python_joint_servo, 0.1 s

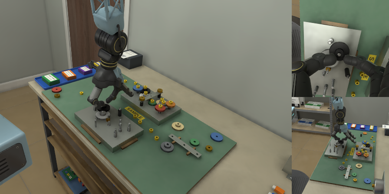R joints -2 41 6 123 10 15 1, 587 96 78, 1 11 -99, 100 -8 0, 14, tips 0 -20 158, 30 121 160, 0 17 160, -30 123 159. Torso joints 555. Camera 47 -420 596, 72 44 -54, 57 -82 10
arm.servo_j([-0.035, 0.716, 0.100, 2.151, 0.181, 0.256, 0.012])
arm.gripper.move(0.014)
arm.move_thumb(0.000, -0.020, 0.158)
arm.move_index(0.030, 0.121, 0.160)
arm.move_middle(0.000, 0.017, 0.160)
arm.move_ring(-0.030, 0.123, 0.159)
torso.move(0.555)

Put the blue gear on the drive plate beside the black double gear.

arm.servo_j([0.051, 0.710, 0.118, 2.110, 0.116, 0.320, -0.092])
arm.gripper.move(0.025)
arm.move_thumb(0.000, -0.027, 0.158)
arm.move_index(0.030, 0.125, 0.156)
arm.move_middle(0.000, 0.023, 0.160)
arm.move_ring(-0.030, 0.125, 0.156)
